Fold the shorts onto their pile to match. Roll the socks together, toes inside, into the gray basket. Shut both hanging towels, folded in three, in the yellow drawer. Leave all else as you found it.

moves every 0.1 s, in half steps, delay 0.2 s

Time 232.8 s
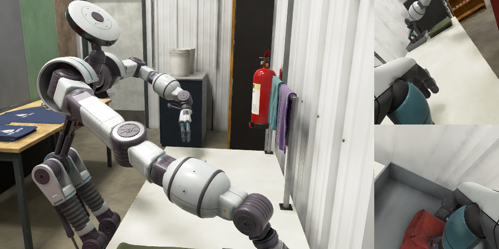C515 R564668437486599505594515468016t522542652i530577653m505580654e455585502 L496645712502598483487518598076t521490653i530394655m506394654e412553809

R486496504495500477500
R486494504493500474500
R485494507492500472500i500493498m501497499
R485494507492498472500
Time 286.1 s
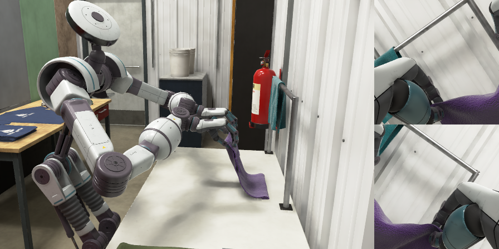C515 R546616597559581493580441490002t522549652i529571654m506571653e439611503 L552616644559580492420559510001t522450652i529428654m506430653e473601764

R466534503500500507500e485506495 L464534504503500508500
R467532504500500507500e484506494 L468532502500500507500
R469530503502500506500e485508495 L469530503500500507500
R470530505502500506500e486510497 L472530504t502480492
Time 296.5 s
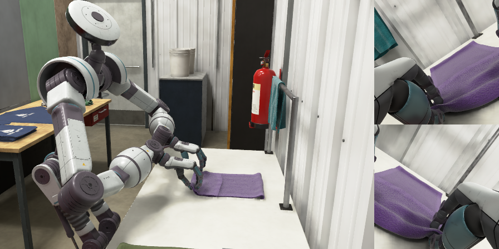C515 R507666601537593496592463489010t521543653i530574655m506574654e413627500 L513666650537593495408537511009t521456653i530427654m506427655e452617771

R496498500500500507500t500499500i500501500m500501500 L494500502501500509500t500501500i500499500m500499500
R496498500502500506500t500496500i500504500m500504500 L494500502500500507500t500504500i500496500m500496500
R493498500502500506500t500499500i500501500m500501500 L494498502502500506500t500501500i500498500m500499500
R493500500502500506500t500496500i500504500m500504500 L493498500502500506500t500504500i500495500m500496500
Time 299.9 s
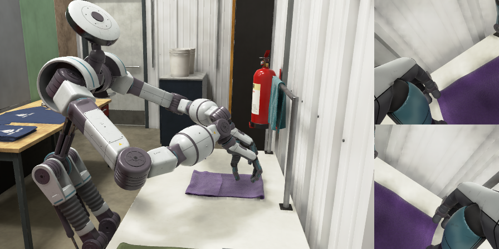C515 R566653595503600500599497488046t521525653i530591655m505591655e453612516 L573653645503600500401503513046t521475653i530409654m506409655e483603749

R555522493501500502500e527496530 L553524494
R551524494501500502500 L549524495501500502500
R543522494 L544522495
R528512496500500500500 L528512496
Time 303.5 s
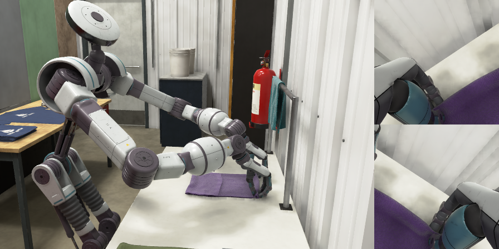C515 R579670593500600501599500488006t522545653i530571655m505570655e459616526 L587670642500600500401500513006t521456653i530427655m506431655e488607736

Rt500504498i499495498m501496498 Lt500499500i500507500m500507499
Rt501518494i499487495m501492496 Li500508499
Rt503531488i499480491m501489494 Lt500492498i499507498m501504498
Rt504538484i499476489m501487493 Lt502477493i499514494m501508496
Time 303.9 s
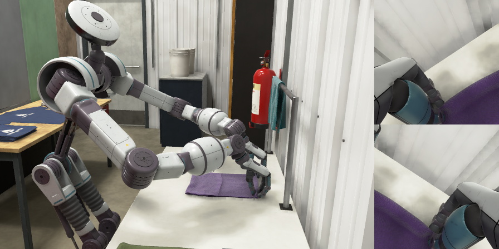C515 R578670593501600501599500488004t522544654i530568655m506567655e458616526 L587669642500600500401500513001t522456654i530432656m505436656e487607737

Lt503465486i499521490m501511493
Lt504462483i499524488m501513492
Lt505463484m502513493
hold
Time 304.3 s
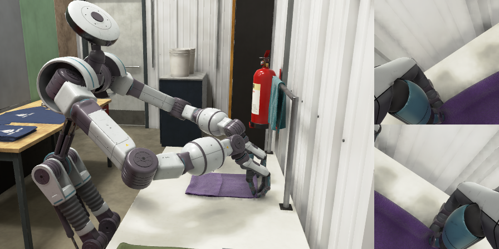C515 R578670593500600501599500488000t521547653i528568655m506566655e458616526 L587670642500600500401500513000t520454654i526433655m505437655e487607737

hold
R499482498499502498500 L498480501499498498500
R494460499498502497500 L496458500500498496500
R490444499498500494500 L492444503500500493500
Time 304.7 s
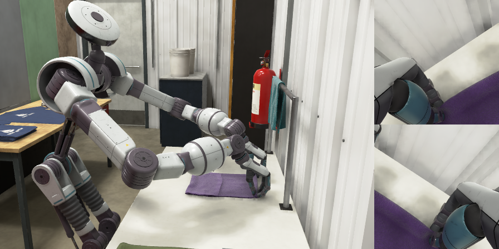C515 R578670593500600501599500488000t521547653i528568655m506566655e458616526 L587670642500600500401500513000t522453654i529433655m506437655e487607737

R481446500e495482477 L483446504e500480522
R477450501500500496500e492484477 L476450503500500496500e497480525
R473452503498500494500e489486476 L473450503500500496500
R468456502500500496500 L467458504500500496500
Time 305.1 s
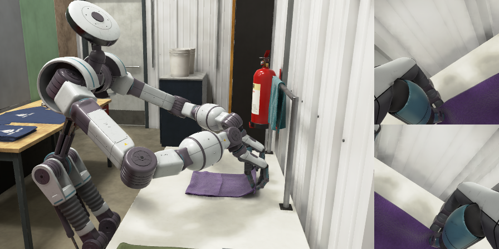C515 R575660593504600500599496488000t521547653i528568655m506566655e458614523 L584659643504600499401504513000t522453654i529433655m506437655e487605740

R464460504500500496500 L467460504500500496500
R475474502 L477476505
L491490501
hold
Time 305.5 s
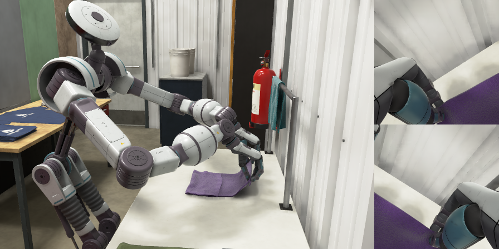C515 R569651594508600499599492488000t521547653i528568655m506566655e455612518 L578650643508600499401508512000t522453654i529433655m506437655e485602746

L503502501500500500500
hold
L500500500
R498498501 L498500501
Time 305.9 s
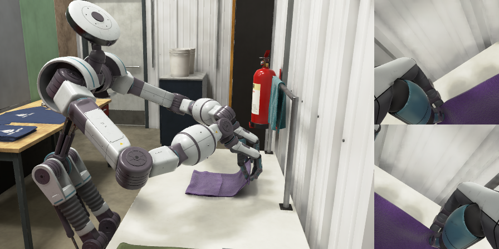C515 R569651594508600499599492488000t521547653i528568655m506566655e454612517 L578650643508600499401508512000t522453654i529433655m506437655e485602746

R487488501499500498500 L487490501
R469476503500500496500 L467476504501500497500
R453468504500500496500 L454466506498500494500
R444468505500500496500 L445468507498500494500
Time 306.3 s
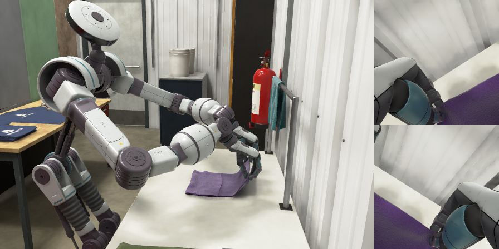C515 R567649594509600499599491488000t521547653i528568655m506566655e454612517 L576648643508600499401508512000t522453654i529433655m506437655e485602747

R441470507500500496500e478494474 L442472506500500496500e484492531
R441476507500500496500 L442476506501500494500e484490531
R442480506498500497500 L441480507
R438486507498500497500 L436486508500500496500
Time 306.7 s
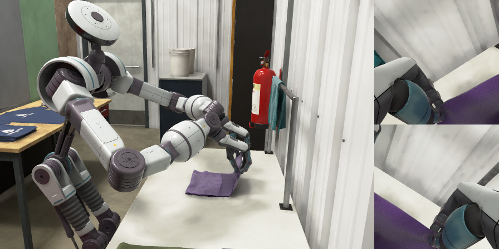C515 R556642596513599499598487488000t521547653i528568655m506566655e449611512 L565642645513599498402513512000t522453654i529432655m506437655e481601753

R435488506500500496500i501475489 L433488507500500496500
R432492508500500496500 L433492507500500496500
R433498507498500497500t504534485e473504480 L435496506500500496500e478500526
R434500509498500497500e474502481 L436502508500500496500e478500526
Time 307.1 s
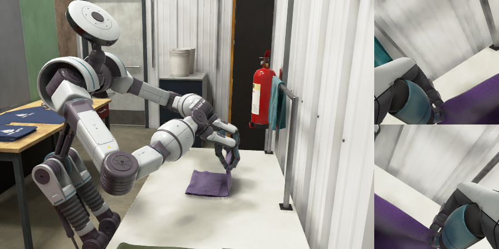C515 R544640597517599499598483488000t522548653i529568655m506566655e444612507 L553639646517599497402517512000t522453654i529432656m506437655e477601759

R436506508500500496500e470506483 L436506508500500496500e476504522
R434510509500500496500e467512486 L436510508500500496500e475510521
R436514508500500496500e468514487 L435514506500500496500e474512519
R438518507498500497500e468514487 L438516507501500494500e476512518
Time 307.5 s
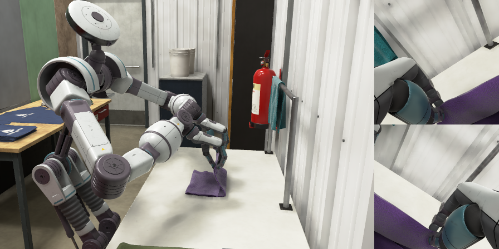C515 R531640598521598498597479488000t522548653i530568655m506566655e437613503 L540639648520598497403521512000t522453654i529432656m506437655e472602765

R442522506500500496500e467514490 L441522507
R445524507500500496500 L444524505500500496500
R447528506500500496500 L448530505500500496500
R449532506498500497500 L451532505500500496500
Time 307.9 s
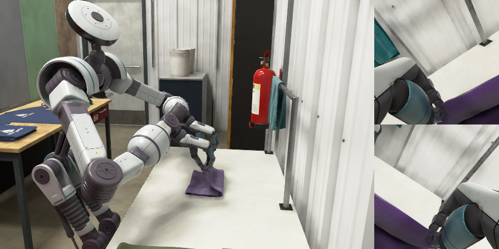C515 R518643600524597498596476488000t522548653i530568655m506566655e431616501 L527643649524597497404524512000t522453654i529432656m506437655e467604768

R454536506498500497500 L456534505500500496500
R460538504500500496500 L458538505501500494500
R464540504500500496500e468512494 L464542504501500494500e477516508
R469542503498500494500e471512495 L469544503498500494500e477516508
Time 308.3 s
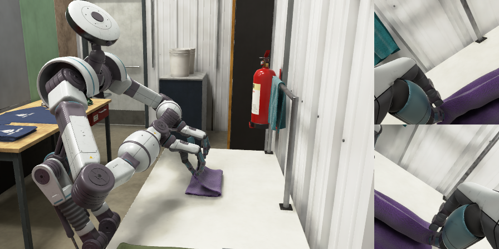C515 R509650601527596497595472488000t522548653i530568655m506566655e424620500 L518649650527596496405528512000t522453653i529432656m506437655e461608771

R475544502498500494500e472514497 L475542502498500494500
R478548502500500496500e471518499 L478548502500500496500
R487544501500500496500e474514500 L486546500500500496500
R491546501500500496500e477514501 L491546501500500496500
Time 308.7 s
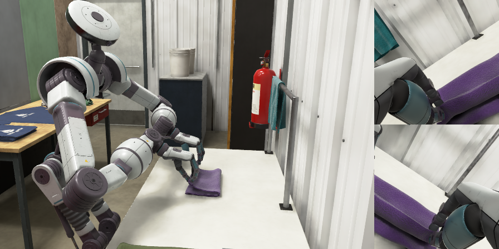C515 R503658602531595496594469488000t522548653i530568655m506566655e417623499 L512658651531595496406531512000t522453653i529432656m506437655e456612772

R496534500500500496500 L496532500500500496500
R497516499 L498516501
R500500500
hold
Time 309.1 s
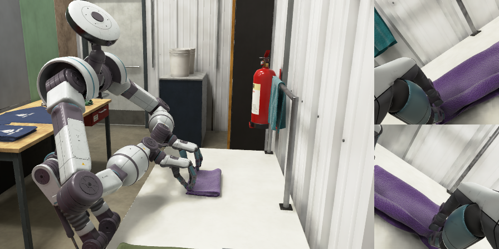C515 R501666602534594496593466488000t522548653i530568655m506566655e413626499 L510665651534594496407534511000t522453653i529432656m506437655e452616772

hold
R500502500500500512500t503532486i498477490m501488495 L498500501502500511500t504467485i500525489m501512493
R497502499502500522500t502522491i499484493m501493496 L498498501501500521500t502477491i500517493m500507495
R500500500503500527500t498505498i496498498m500502499 L498498501503500527500t500494497i501504497m500497498
R497500499504500528500t497500500i493502500m500502500 L498500501504500528500t500498500i502501499m500496500
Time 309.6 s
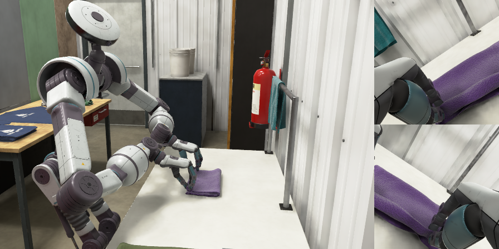C515 R501666602532595496594468488000t524548653i534567655m506566655e413626499 L510666651532595496406532512000t522453653i528432656m506437655e453616772

R497498499503500527500t499496500i497504499m500505500e526486500 L496498500505500526500t500502500i501498499m501493500
R494498499502500522500t500498500i498502499m500503500 L496496500502500522500i500500499
R493498500502500518500t500495500i498505499m500506500 L493498500502500518500t500505500i500497499m500492500
R489498502502500515500t500497500i499503500m499504500 L489500502502500515500t500502500i500499500m500498500
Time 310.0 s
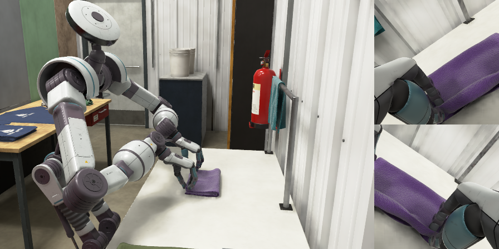C515 R500666602514599499598486488004t521546653i530570655m506570655e418624500 L509666651514599498402514512002t522454654i530430655m506432655e456613771

R485498502502500511500t500496500i500506500m499506500 L485500502502500511500t500504500i500495500m500497500e508490502
R481500503501500509500t500494500i501506501m500506500 L482498502501500509500t500505500i500494500m500496500
R478502502501500509500t500493500i501506500m500506500 L478500502501500509500t500508500i500492500m500493500
R476500503502500511500 L475500502500500512500
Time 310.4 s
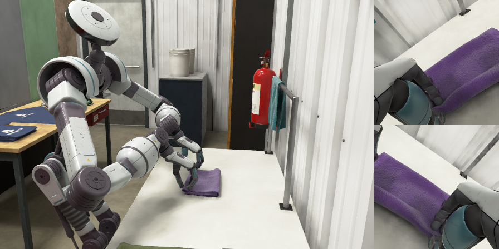C515 R497666602503600500599497488014t521541653i529575654m505576655e420623500 L506665652503600500401503512010t521458653i530427655m506426655e458612770

R475498502501500509500i500502500m500501500 L474500505501500509500
R475496502500500507500 L474496505502500506500
R476490503499500503500e502496496 L476490503
R479482504500500496500t500499500i500501500m500501500 L479480501499500498500i500499500m500499500
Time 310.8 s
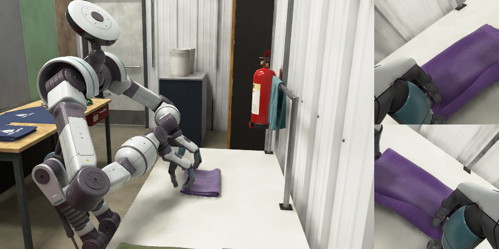C515 R492666603497600501599503488026t521535653i530581654m505581655e419623500 L501665652497600500401497512025t521465653i530419655m506419655e458611771

R489466505498500489500t500496500i500504500m500504500 L487466499499500491500t500504500i500496500m500496500
R497456507498500485500 L496456498499500484500
R506446506498500482500 L504448495497500481500e507488503
R509448504498500482500 L509448496497500481500
